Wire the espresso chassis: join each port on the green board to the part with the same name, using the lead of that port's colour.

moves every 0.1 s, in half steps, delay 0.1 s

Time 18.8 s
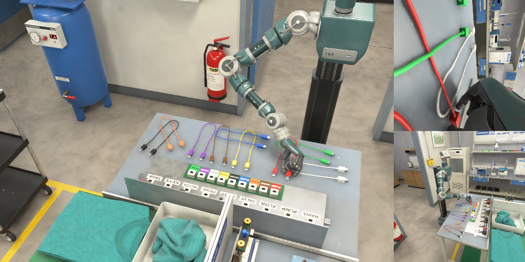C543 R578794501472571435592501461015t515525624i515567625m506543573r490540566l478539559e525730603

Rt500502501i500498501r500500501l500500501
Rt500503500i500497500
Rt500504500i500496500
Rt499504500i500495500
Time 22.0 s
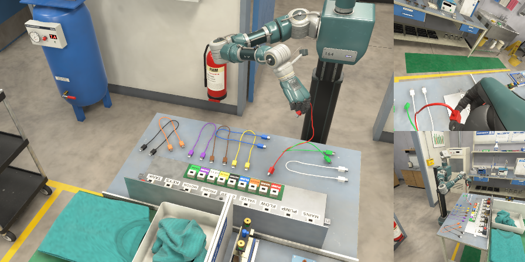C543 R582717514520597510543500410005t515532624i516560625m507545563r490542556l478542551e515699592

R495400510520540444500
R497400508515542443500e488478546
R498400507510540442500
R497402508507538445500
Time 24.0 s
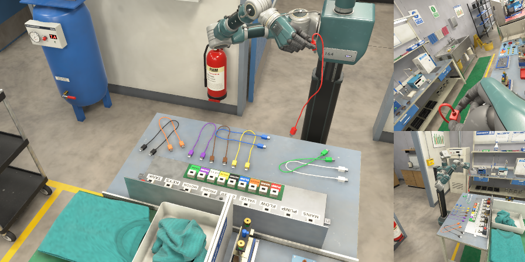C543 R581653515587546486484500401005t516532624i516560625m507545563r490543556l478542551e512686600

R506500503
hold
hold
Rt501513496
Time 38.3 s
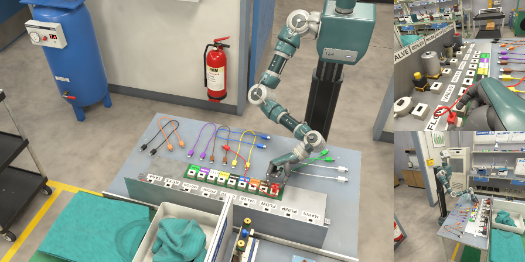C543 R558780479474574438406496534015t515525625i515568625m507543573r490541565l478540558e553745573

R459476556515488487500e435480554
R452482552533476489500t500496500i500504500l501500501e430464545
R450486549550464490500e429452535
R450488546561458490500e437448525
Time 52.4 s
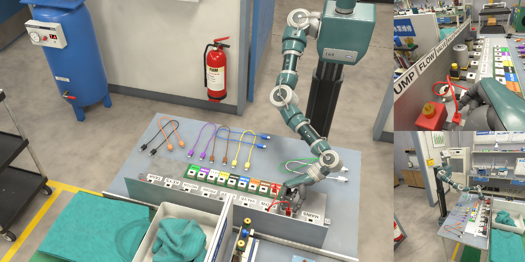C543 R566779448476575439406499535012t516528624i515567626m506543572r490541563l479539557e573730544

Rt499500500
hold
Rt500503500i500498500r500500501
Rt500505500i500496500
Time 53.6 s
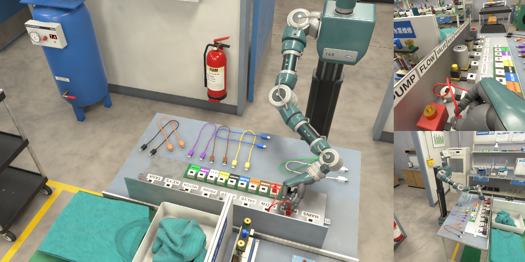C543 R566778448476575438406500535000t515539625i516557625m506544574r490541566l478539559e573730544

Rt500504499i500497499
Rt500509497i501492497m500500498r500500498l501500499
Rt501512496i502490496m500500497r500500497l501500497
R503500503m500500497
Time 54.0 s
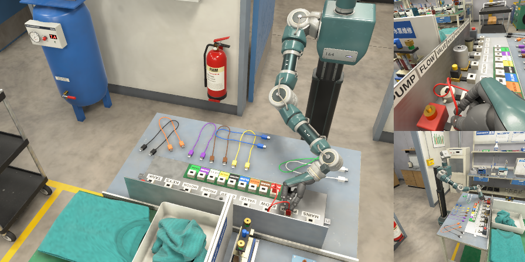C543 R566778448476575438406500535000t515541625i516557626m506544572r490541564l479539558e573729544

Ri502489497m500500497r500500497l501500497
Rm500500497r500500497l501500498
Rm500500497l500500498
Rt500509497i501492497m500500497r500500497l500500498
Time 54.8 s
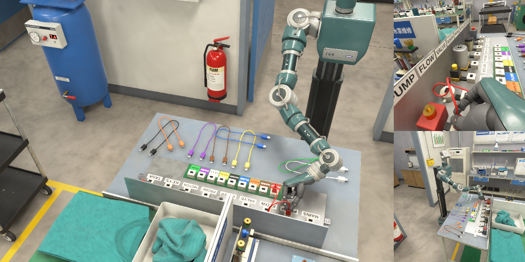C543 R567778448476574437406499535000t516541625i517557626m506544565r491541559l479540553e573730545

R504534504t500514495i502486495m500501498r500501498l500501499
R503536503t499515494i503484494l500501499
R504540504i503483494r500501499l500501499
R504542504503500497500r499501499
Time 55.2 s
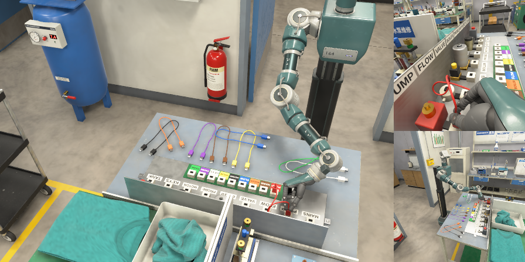C543 R567780448476574437406499535000t520543625i517558626m506545563r490542557l478541552e574730545

R501538504t497515494
R503540506r500501499
hold
R502540509
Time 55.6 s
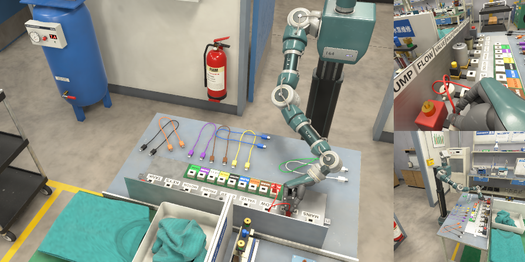C543 R567781448475573436406499535000t521541625i519557626m506545563r490543556l478542551e575731545

hold
hold
R501514504e496494498
R500492500
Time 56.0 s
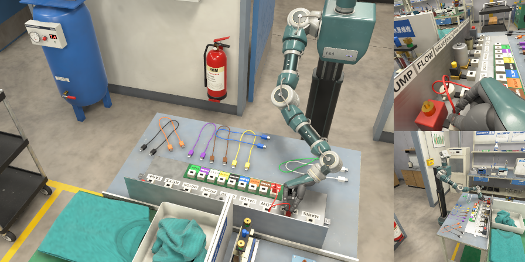C543 R567781448476573436406499535000t521541625i519557626m506545563r490543556l478542551e574731545

R499482499
R500478503
R501478504
hold
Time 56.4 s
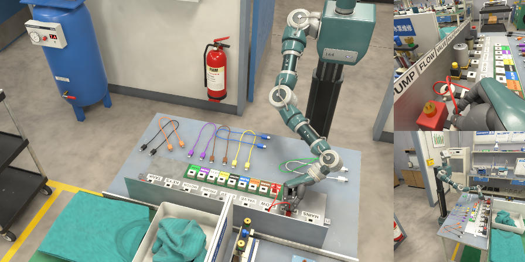C543 R567779448477575438406500535000t515541625i518555626m506545563r490543556l478542551e573730544

hold
hold
R503496503500500500500
hold
hold
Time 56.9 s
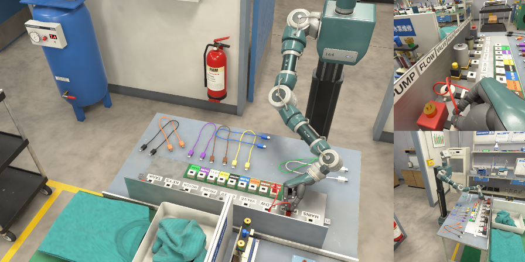C543 R567779448477575438406500535000t515541625i518555626m506545563r490543556l478542551e573729545

hold
R501498501
hold
hold
hold
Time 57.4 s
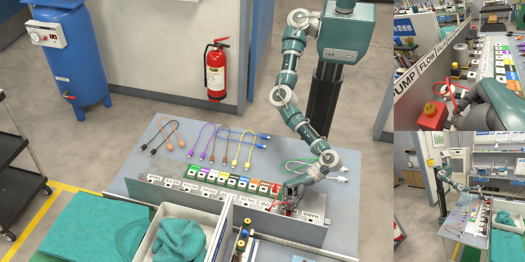C543 R567779447477575438406500535000t515541625i518555626m506545563r490543556l478542551e573729544

R501498501
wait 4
Rt501510496i500491496m500499502r500499502l500499501
Rt500496499i499503499m500499507r500497503l501498503
Rt500486500i498512500r500498508l501498507
Rt500484500i498513500r500499505l500499505
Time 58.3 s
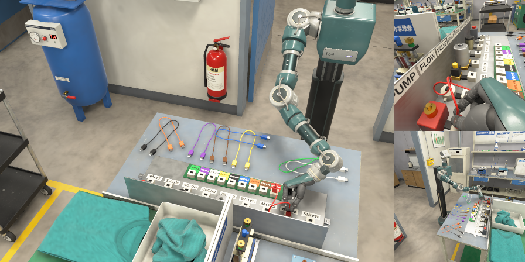C543 R567779447477575438406500535000t515540624i517555625m506544566r490542558l478541552e573729544

Ri498511500m500500502r500500503
Rt500495500i499504500m500500502r500500502l500500502
Rm500500502
R504498502m500500502r500500502
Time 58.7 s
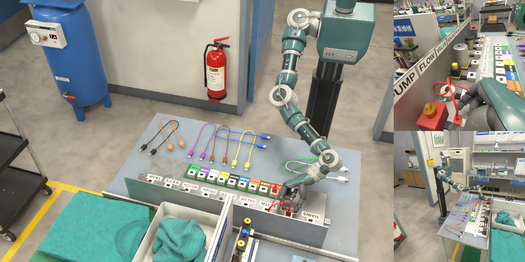C543 R567779448477575438406500535016t515525624i515568625m506544571r490540563l478539557e573729544

R503482506m500500502r500500502l501500501
R504464510499500501500m500500502
R501448518
R497442524500498500500
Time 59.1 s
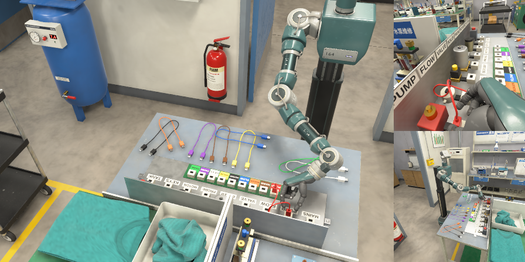C543 R567776448477575438406500535016t515525624i515568625m506544573r490540566l479539559e571729545

R489440529506488497500
R483442535513474494500t500498500i500502500e421484532
R474448540522456488500t500496500i500504500e400476545
R467454544529440484500
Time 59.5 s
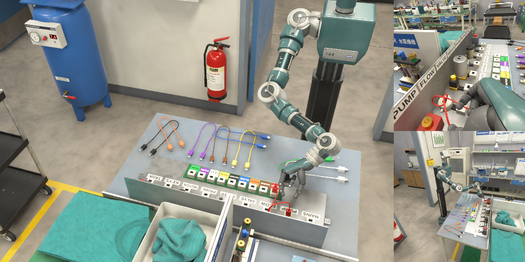C543 R565765454484578439404501527016t515525624i515569625m506544574r490540566l479539559e560728549

R464460546532432482500
R464466546532430482500
R464472546531428480500
R461478546528428480500e431458560
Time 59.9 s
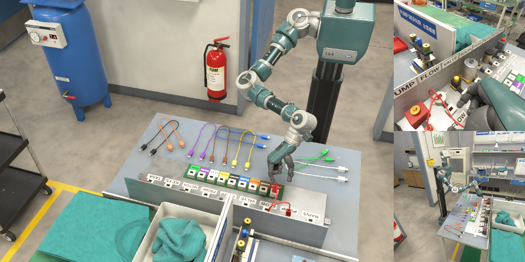C543 R559757463517589458402512485021t515522624i515572625m506544574r490540566l479539559e539722562

R460482548526428481500
R460486548522426483500
R462492548521424484500
R462498548516424488500
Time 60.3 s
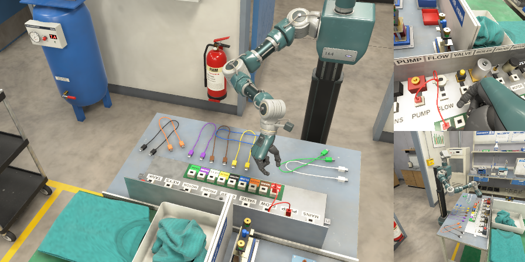C543 R551754474543590491424531443022t515522624i515572625m506544574r490540566l479539559e527714573

R462500548512422492500
R464504549507420496500
R467504549501420501500
R468508551497420506500
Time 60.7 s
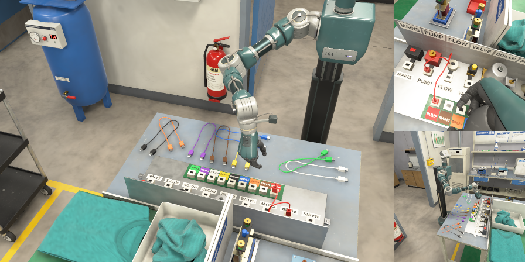C543 R543754485546586524465542416022t515521624i515572625m506544574r490540566l479539559e524711577

R469510552490422509500
R469512555484424512500
R469514555478426515500
R469516555474428519500e479496557
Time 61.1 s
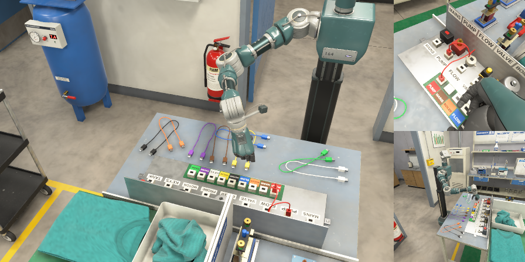C543 R535756496524589538513536407022t515522624i515572625m506544574r490540566l479539559e522711582

R470520557468432521500e475494571
R472522558462434521500
R470526557457436521500
R469528555454440523500
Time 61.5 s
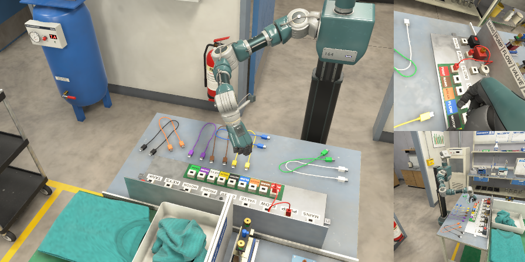C543 R527761508493598518557518420022t515522624i515572625m506544574r490540566l479539559e516710601

R469534555451444523500
R471538554449444522500
R474542551448448520500
R475544544448454517500
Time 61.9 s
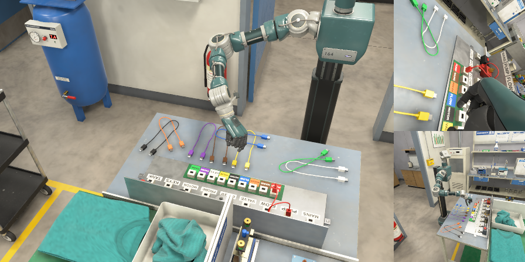C543 R520767516480596483580506441022t515522624i515572625m506544574r490540566l479539559e515707616

R477548537448458517500
R480552532448460517500e516526545
R483552526453464516500e527558535
R488550522463472512500e531574523
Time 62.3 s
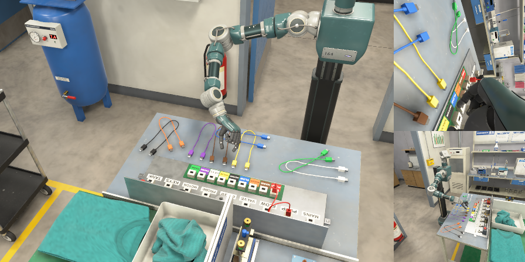C543 R515776523480580444594500467022t515522624i515572625m506544574r490540566l479539559e516706629

R492542515476480509500e526562511
R500532508488490505500
R503518503
R503508500
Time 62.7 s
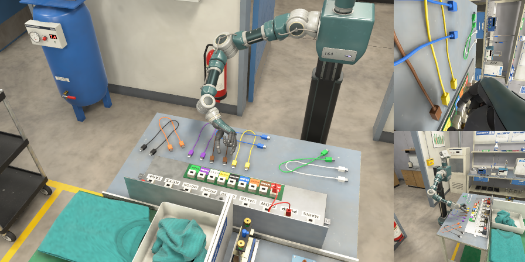C543 R513784525486567427598500481022t515521624i515572625m506544574r490540566l479539559e521718632

R503500500500500500500
hold
hold
R504512502
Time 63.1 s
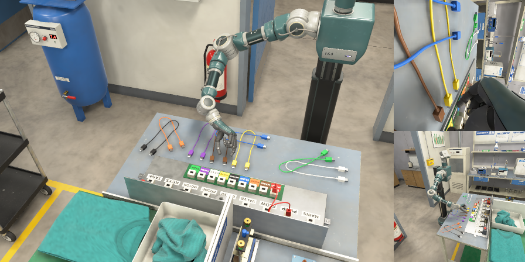C543 R513785525486567427598500481022t515521624i515572625m506544574r490540566l479539559e521718632

R506524500503500500500t500502500i500499500
R506532500t501506499i501495499
R503528500t500501500i500498500
R503524500
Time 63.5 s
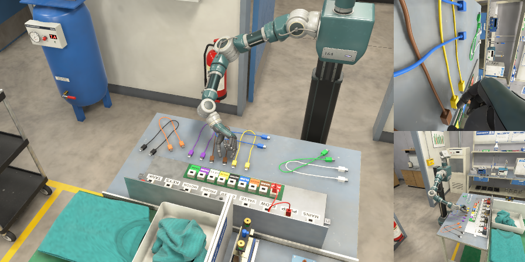C543 R514790525486568428598500481017t515525624i516570625m506544574r490540566l479539559e522721631

R501516501t500500501i500499500
R501510501t500503500i500497500
Rt501508498i501493498m500500498r500500498l500500498
R501500501t500503499i500499500m500500501r499500500l500500501
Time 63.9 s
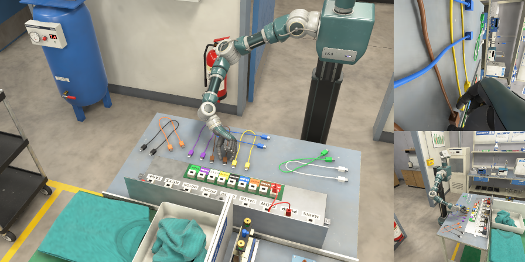C543 R514794525486568428598500481016t515526625i515568625m506544574r490540566l479539559e524724630

Rt500498500m500500501r500500501l500500501
Rt499501501i499499501
hold
Rt500504500i500496500
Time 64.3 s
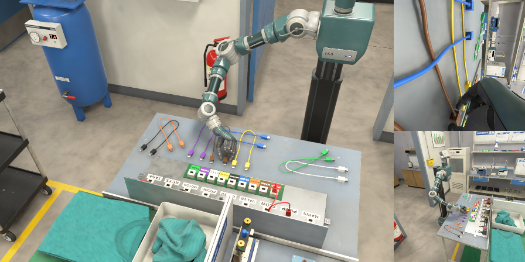C543 R514794525486568428598500481011t515529624i515566625m507544574r490540566l479539560e524724630

Rt500505500i500495500
Ri500495500
Rt500504500i500495500
Rt500502499i500497499r500500499
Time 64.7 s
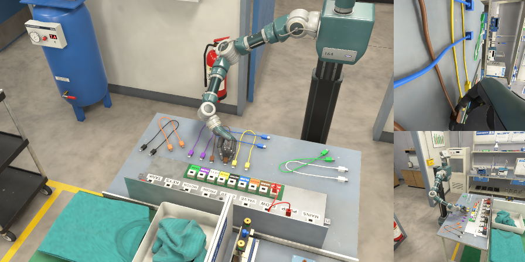C543 R514794525486568428598500481006t515532625i515562626m507544574r490540566l479539560e524724630

Rt501507497i501493497m500500498r500500498l500500498
Rt501512496i502488496m500500497r500500497
Rr500500497l501500497
Rm500500497r500500497
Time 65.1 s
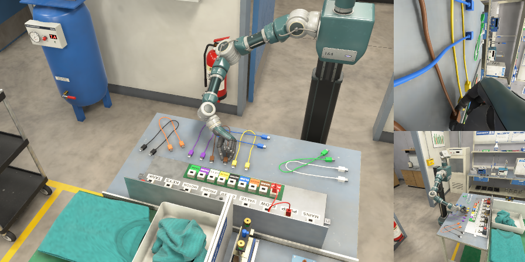C543 R514794525486568428598500481005t515533624i516561625m507544572r490540564l479539558e524724630

Rt501512497m500500497r500500497l501501497
Rm500500497r500500497
Ri502489496m500500497r500500497l500500498
Rm500500497r500500497l500500498
R503490500
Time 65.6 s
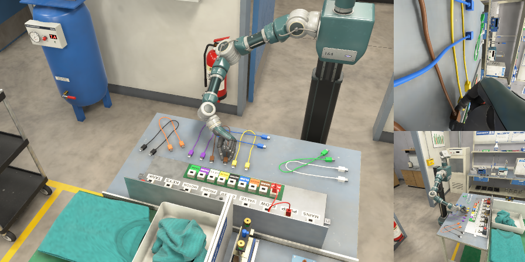C543 R514794525486568428598500481005t515533624i516561625m507544568r490540560l479540554e524724630

R504472502t502513496i502488496m500500497r500501498l500501498
R504444504503502500500m500500497l500501498e481456515
R504416507507504499500r499501498e472426520
R502398511513512496500t501513496m500501498r499501499l500501499e467402520
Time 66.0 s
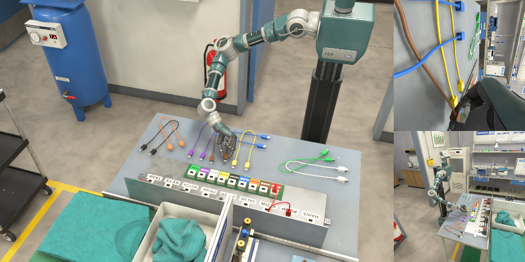C543 R514786525485569429598501480005t515533624i516561625m507544564r491541557l479541552e522720631

R505394514522520494500e468386518
R506394516532526490500e473382509
R505392517540532485500r500502499
R503392519543538479500
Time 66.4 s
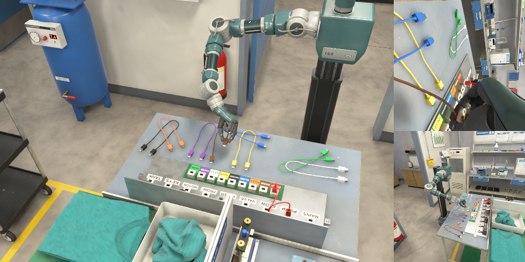C543 R514766529479581445594501466005t515533624i516561625m507545563r490542557l478542551e516698635

R502394520547544474500
R501396518548546470500
R498396518547546465500
R496396520543544464500
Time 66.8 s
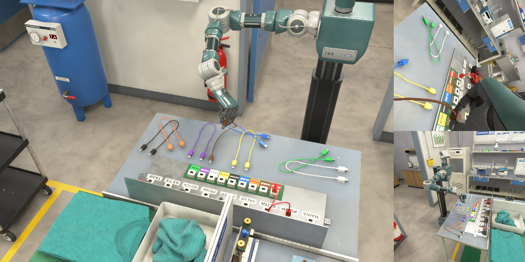C543 R514742534487598484577500437005t515533624i516561625m507545563r490543556l478542551e514687634

R496396520537542464500
R498396518534542461500
R498398515532542458500
R497400511531542453500
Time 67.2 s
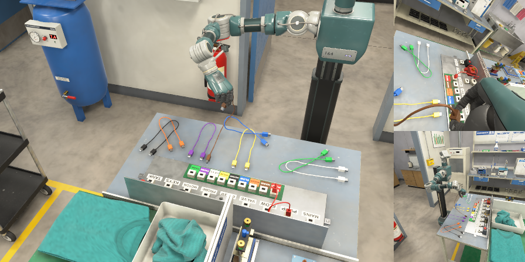C543 R513724538509599506558500419005t515533624i516561625m507545563r490543556l478542551e514692630

R495400510526544449500
R495402510524546446500
R495402513520548444500
R497402511514546444500
